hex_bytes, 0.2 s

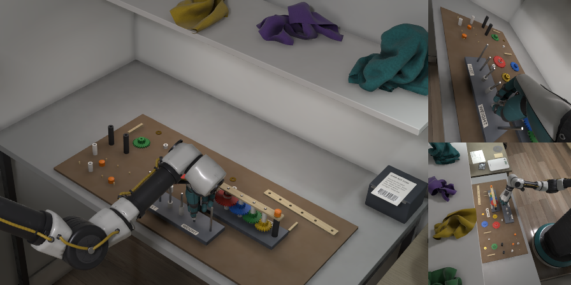R 10 1200 1327, 0 100 0, -9 0 100, 5, tips 16 37 124, 21 55 125, 4 58 125, -13 51 122, -27 53 109. Base. Camera 1263, 3 60 80, 100 -5 0

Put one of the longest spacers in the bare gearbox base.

7FF7FF861800800800FFF800800800800800800800800800800800800800800800800800800
